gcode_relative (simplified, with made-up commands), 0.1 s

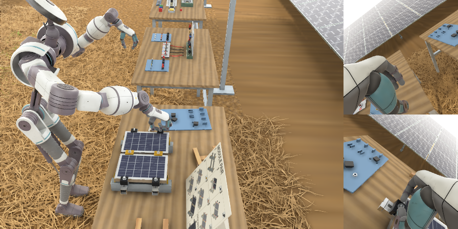R 727 -271 115, 0 -1 -100, 100 9 0, 6, tips 24 39 133, 26 77 136, 9 54 91. L 444 523 291, 1 0 -100, -100 0 -1, 40, tips 21 -28 153, 33 -89 155, 9 -88 155. Base. Camera 807 -1739 1232, -1 83 -56, 100 3 2

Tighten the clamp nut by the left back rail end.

T1 G91 G1 X0.0 Y0.0 Z0.0 A-0.2 B0.1 C5.3 S5.5
T2 G91 G1 X0.0 Y0.0 Z0.0 A0.0 B0.0 C0.0 S39.7
